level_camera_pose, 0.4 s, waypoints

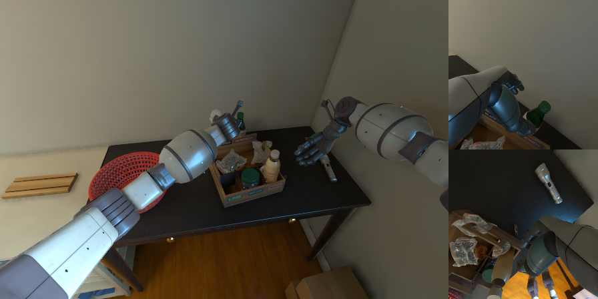R 321 596 624, -84 46 -27, 44 89 13, 36, tips 21 30 153, 30 86 155, 6 86 155. L 28 546 816, 48 60 64, 80 -1 -60, 92, tips 21 -2 153, 30 -114 155, 5 -114 155. Base. Head 8 42. Camera 1533, 0 67 74, 100 0 0
R580649406416546473544589513036t500500500i500500500m500500500 L507637454548560564580499440092t500500500i500500500m500500500 B500500500 E500500

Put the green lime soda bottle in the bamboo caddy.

R580649406416546473544589513035 L510650458
